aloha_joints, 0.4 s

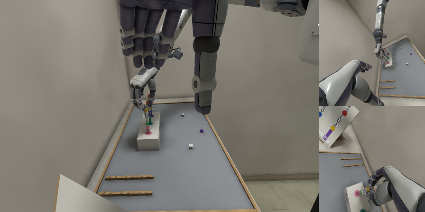R joints 112 42 -143 103 79 -15 29, 561 -186 188, -1 0 -100, 76 65 0, 20, tips 14 29 124, 24 64 125, 7 64 125, -10 41 66, -21 39 60. L joints 43 49 -24 120 88 -75 -15, 479 151 363, 11 -23 -97, -40 88 -26, 96, tips 15 12 123, 21 -106 124, 4 -106 125, -13 -107 122, -28 -104 102. Torso joints 850. Base. Camera 493 349 408, 3 -92 -39, -100 -1 -7
[0.742, 0.859, -0.418, 2.087, 1.540, -1.312, -0.263, 1.00, 0.015, 0.012, 0.123, 0.021, -0.106, 0.124, 0.004, -0.106, 0.125, -0.013, -0.107, 0.122, -0.028, -0.104, 0.102, 1.958, 0.733, -2.497, 1.805, 1.378, -0.260, 0.501, 0.21, 0.014, 0.029, 0.124, 0.024, 0.064, 0.125, 0.007, 0.064, 0.125, -0.010, 0.041, 0.066, -0.021, 0.039, 0.060, 0.850, 0.000, 0.000, 0.000]

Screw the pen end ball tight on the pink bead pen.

[0.739, 0.861, -0.417, 2.087, 1.541, -1.311, -0.265, 1.00, 0.015, 0.012, 0.123, 0.021, -0.106, 0.124, 0.004, -0.106, 0.125, -0.013, -0.107, 0.122, -0.028, -0.104, 0.102, 1.810, 0.825, -2.271, 1.712, 1.907, -0.410, -0.325, 0.21, 0.015, 0.029, 0.124, 0.024, 0.064, 0.125, 0.007, 0.064, 0.125, -0.010, 0.040, 0.066, -0.020, 0.039, 0.059, 0.851, 0.000, 0.000, 0.000]
